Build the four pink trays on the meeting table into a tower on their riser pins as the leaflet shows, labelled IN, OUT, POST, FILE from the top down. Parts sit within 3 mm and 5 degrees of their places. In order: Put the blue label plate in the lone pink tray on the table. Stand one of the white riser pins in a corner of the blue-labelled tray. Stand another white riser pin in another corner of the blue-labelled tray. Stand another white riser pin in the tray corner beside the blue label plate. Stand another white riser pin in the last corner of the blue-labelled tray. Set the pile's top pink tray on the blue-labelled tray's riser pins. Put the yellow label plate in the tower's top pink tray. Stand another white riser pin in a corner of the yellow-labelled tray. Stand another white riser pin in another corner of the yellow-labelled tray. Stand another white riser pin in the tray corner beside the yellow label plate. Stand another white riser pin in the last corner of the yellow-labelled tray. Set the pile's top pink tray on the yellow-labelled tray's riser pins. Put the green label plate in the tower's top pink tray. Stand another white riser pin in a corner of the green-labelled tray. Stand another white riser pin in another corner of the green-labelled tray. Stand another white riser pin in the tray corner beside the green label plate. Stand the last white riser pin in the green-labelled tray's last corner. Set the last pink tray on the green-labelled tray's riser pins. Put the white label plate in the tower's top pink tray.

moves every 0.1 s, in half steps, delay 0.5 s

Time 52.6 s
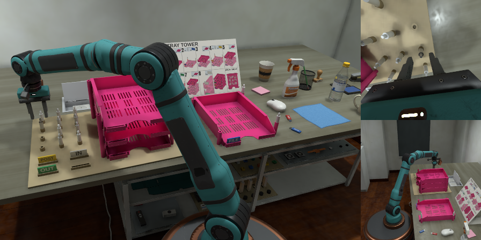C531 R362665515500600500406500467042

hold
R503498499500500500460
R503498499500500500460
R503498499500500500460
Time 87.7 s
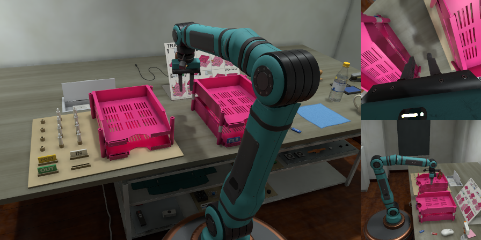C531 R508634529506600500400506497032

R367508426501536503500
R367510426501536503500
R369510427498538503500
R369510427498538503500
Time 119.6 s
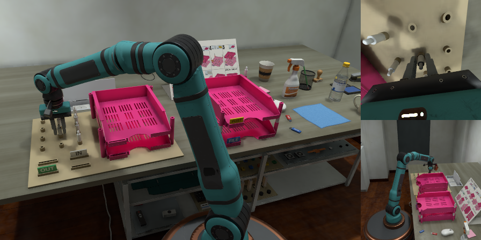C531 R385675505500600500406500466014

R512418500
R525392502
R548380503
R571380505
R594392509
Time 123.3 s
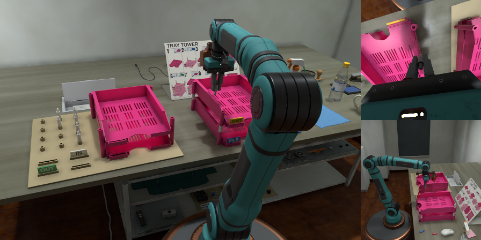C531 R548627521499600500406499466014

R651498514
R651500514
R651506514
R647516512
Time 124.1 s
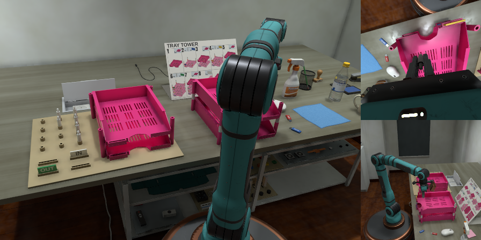C531 R595626526499600500406499467014

hold
hold
R501500498
hold
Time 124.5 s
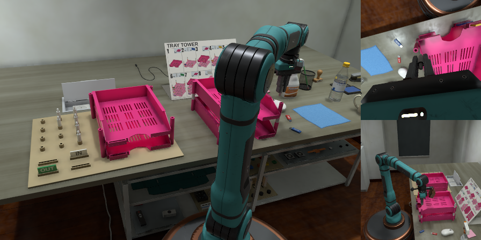C531 R613631528500600500406499466014

hold
hold
hold
R498498496
hold
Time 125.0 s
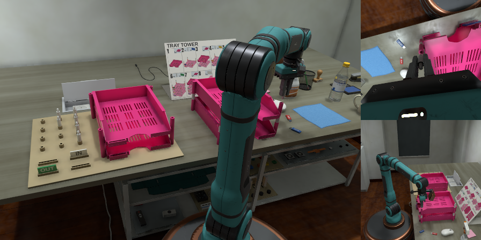C531 R615634528500600500406500466014

hold
R498508496
R498520496
R498530496
R499532497
R499532497
R499528497
R499518497
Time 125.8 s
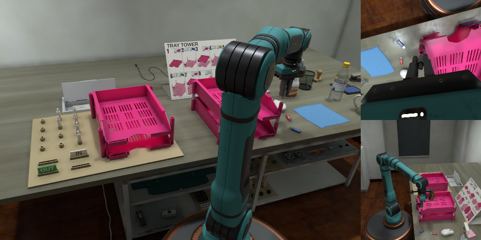C531 R614635528500600500406500466014

hold
R499502497
hold
hold
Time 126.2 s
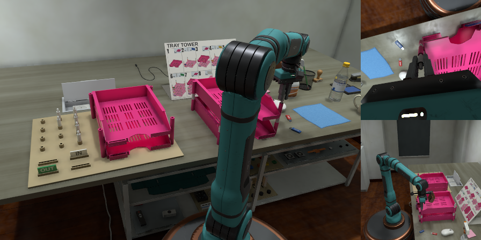C531 R614640528500600499406500466014

R499500497500500500528
hold
hold
hold
hold
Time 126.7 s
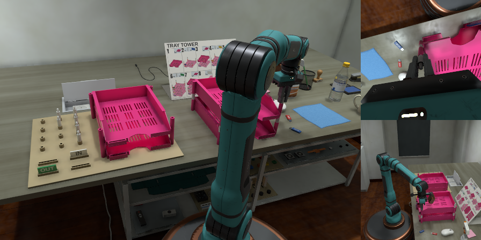C531 R614642528500600500406500466014

hold
R498486499
R498466499
R489440498
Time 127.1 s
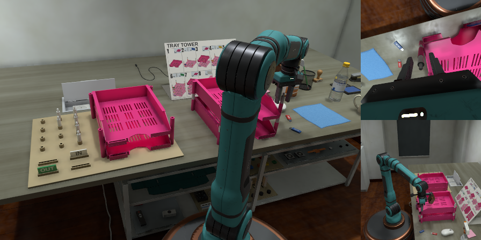C531 R614642527500600500406500466042

R471414498
R438412496
R403428495
R376454494
R358476494
R351490494
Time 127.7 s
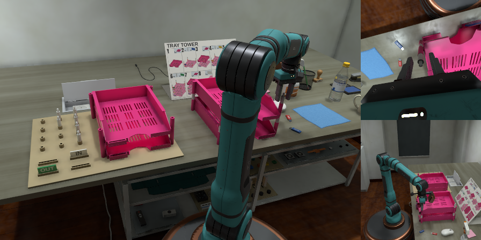C531 R614637528500600500406500466042

R350500493
R351506494
R351508494
R351512494
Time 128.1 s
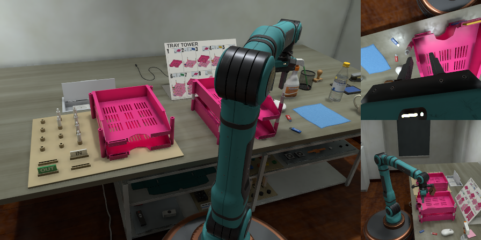C531 R599626527501600500406501466042

R351512494
R351512494
R351514494
R351514494
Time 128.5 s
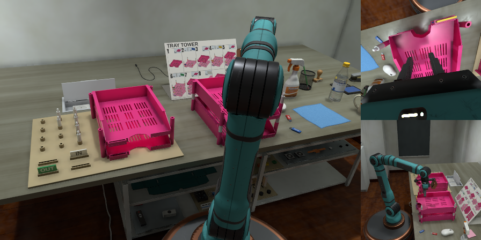C531 R575626526501600500406501466042

R350514493
R350512493
R348512495
R350512496
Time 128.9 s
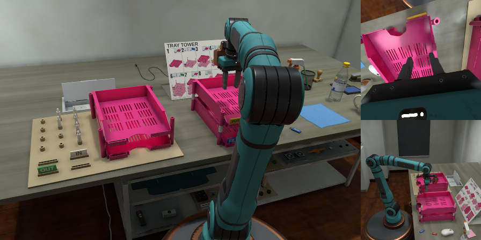C531 R552628526501600500406501466042

R350514496
R350514496
R351514494
R350514496
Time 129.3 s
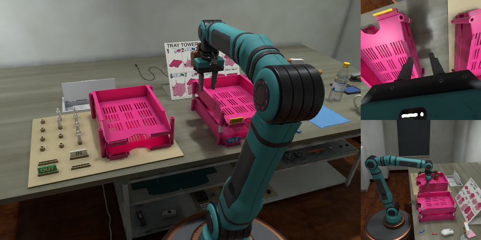C531 R528630525501600500406501466042

R350512496
R348514495
R350514496
R351514494
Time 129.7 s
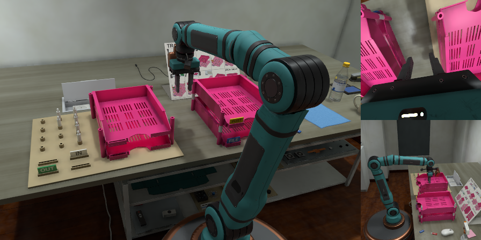C531 R501632524501600500406501466042

R350514496
R350514496
R350516496
R350516496
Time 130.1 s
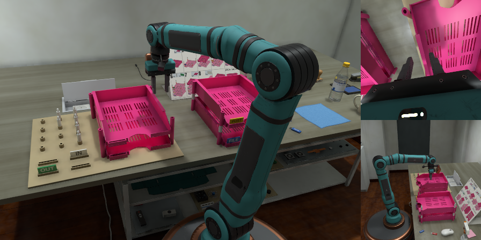C531 R480634524501600500406501466042

R351516494
R350516496
R350518496
R350520496
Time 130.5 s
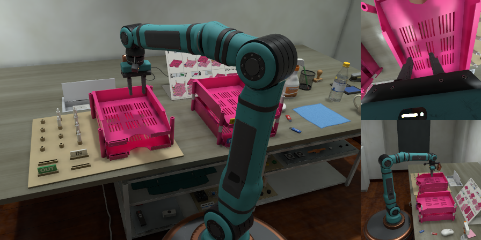C531 R457636523501600500406501466042

R352520497
R353522496
R355524497
R356530495
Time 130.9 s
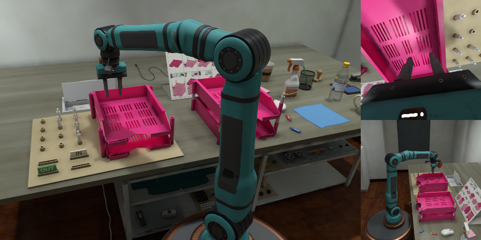C531 R430639522501600500406501466042

R359540497
R371556498
R388574497
R416582498
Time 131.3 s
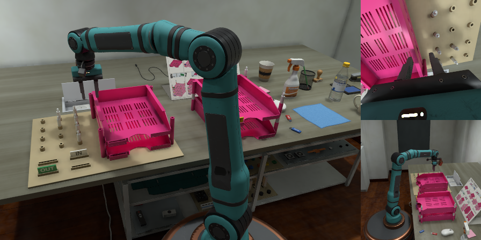C531 R409642522501600500406501466042

R449576498
R477556499
R494530498
hold
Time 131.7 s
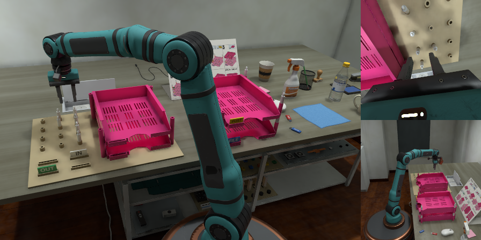C531 R387649521501600500406501466042

hold
hold
R503498499
hold
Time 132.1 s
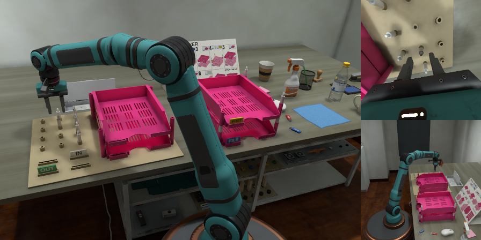C531 R378661521501600500406501466042

hold
R504496500
R506496502
hold
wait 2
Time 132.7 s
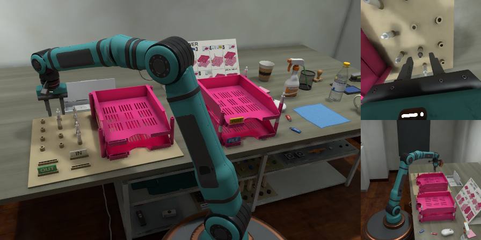C531 R378662521500600500406500466042

hold
R503514499
R503530499
R503552499
R500560500
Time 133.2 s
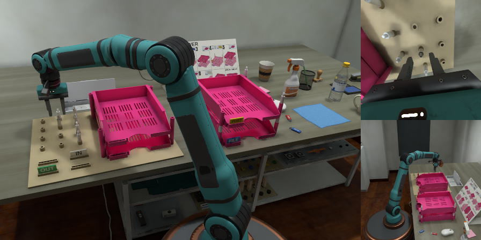C531 R378662521500600500406500466042

R501556498
R501544498
R503524499
hold
hold
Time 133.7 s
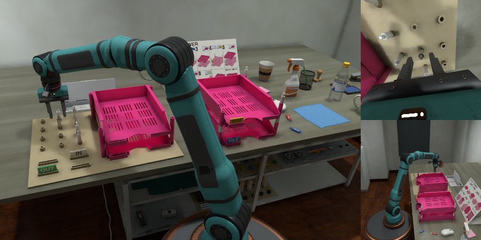C531 R378668521500600500406500466042

R503498499500500500460
R503498499500500500460
R503498499500500500472
hold
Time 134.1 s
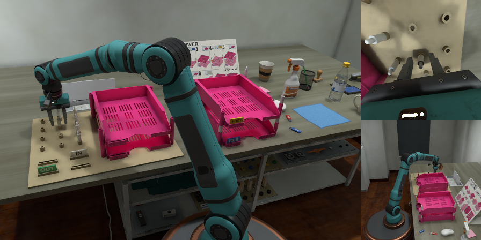C531 R378675521500600500406500466042

hold
hold
R501478498
R504456498
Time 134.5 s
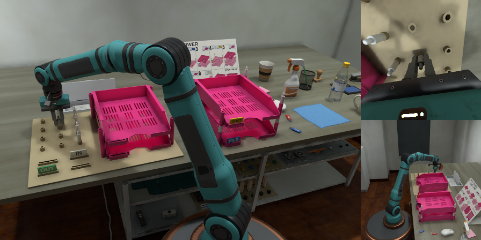C531 R378675521501600500406500466014

R517422496
R535398497
R561388494
R585390490
R603398488
R616408487500500500500
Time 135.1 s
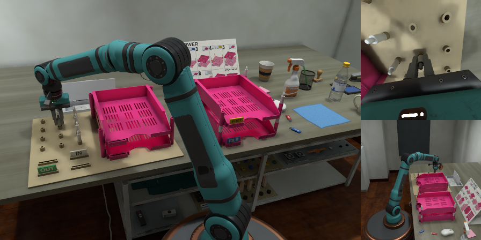C531 R378672521501600500406500466014

R623416486
R627426487
R633436486
R636444485
